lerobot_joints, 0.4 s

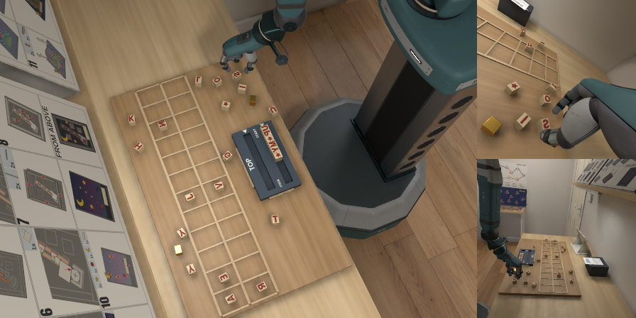R joints 24 55 131 -43 4, 449 -154 65, 3 4 -100, 89 -46 1, 20, tips 15 22 125, 16 71 125, 6 43 74. Torso joints 779. Base. Camera 753 526 1206, -17 -35 -92, -92 38 2
{"j1.pos": 23.9, "j2.pos": 54.5, "j3.pos": 130.8, "j4.pos": -42.8, "j5.pos": 4.1, "grip.pos": 21, "thumb_x.pos": 15.0, "thumb_y.pos": 22.4, "thumb_z.pos": 124.5, "index_x.pos": 15.5, "index_y.pos": 70.9, "index_z.pos": 125.4, "middle_x.pos": 5.9, "middle_y.pos": 43.5, "middle_z.pos": 74.1, "t1.pos": 778.5, "forward.pos": 0.0, "left.pos": 0.0, "turn_left.pos": 0.0}

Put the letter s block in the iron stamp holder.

{"j1.pos": 25.5, "j2.pos": 58.6, "j3.pos": 134.0, "j4.pos": -54.7, "j5.pos": 32.5, "grip.pos": 21, "thumb_x.pos": 15.7, "thumb_y.pos": 22.1, "thumb_z.pos": 124.4, "index_x.pos": 15.4, "index_y.pos": 70.9, "index_z.pos": 125.4, "middle_x.pos": 5.8, "middle_y.pos": 43.5, "middle_z.pos": 74.3, "t1.pos": 778.5, "forward.pos": 0.1, "left.pos": 0.0, "turn_left.pos": 0.0}
